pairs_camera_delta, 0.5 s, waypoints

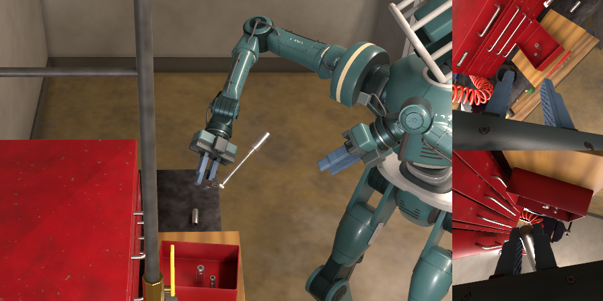R -58 79 1877, -27 89 -37, 84 40 35, 15. L 214 32 1560, -74 49 46, 61 20 77, 34. Camera 1426, 4 -76 -65

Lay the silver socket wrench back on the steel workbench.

R: position x=-85 y=-48 z=+89 rotation rx=+10.9 ry=+0.5 rz=+23.9 grip=-15 | L: position x=+6 y=-4 z=-4 rotation rx=+0.1 ry=+0.0 rz=+0.0
